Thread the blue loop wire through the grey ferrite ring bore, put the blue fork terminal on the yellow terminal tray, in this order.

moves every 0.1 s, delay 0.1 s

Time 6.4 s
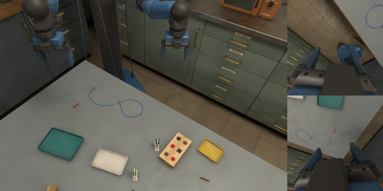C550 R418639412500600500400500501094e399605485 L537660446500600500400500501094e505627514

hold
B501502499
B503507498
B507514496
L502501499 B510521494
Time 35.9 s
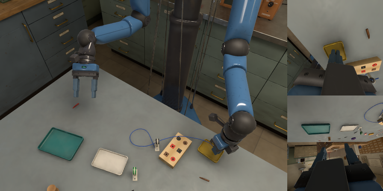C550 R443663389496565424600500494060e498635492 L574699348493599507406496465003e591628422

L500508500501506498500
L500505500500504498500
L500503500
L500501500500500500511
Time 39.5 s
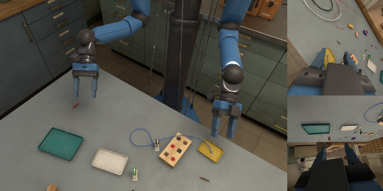C550 R443662389496564424600500495060e498635492 L574674350485567428406466489060e600634471

hold
hold
hold
hold
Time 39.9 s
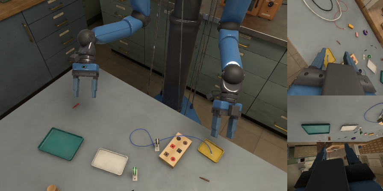C550 R443662389496564424600500495060e498635492 L574674350485567428406467489060e600634471

done
